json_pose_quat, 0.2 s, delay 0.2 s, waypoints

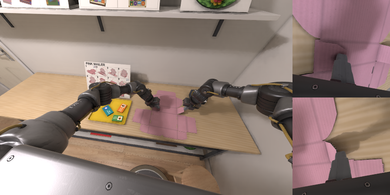R 623 -204 60, 17 15 -97, 2 -99 -15, 0. L 623 11 23, 15 -52 -84, -9 -85 51, 0. Base. Head 11 49. Camera 124 14 701, 65 13 -75, 19 -98 0
{"right": {"position": [0.623, -0.204, 0.060], "rotation": [0.076, -0.993, -0.004, -0.087], "gripper": 0.000}, "left": {"position": [0.623, 0.011, 0.023], "rotation": [0.270, 0.959, -0.024, 0.087], "gripper": 0.000}, "base": [0.000, 0.000, 0.000], "head": [0.196, 0.850]}

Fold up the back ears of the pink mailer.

{"right": {"position": [0.624, -0.137, 0.050], "rotation": [0.234, -0.968, -0.019, -0.084], "gripper": 0.001}, "left": {"position": [0.622, 0.010, 0.018], "rotation": [0.271, 0.959, -0.024, 0.084]}, "base": [0.000, 0.000, 0.001], "head": [0.190, 0.850]}
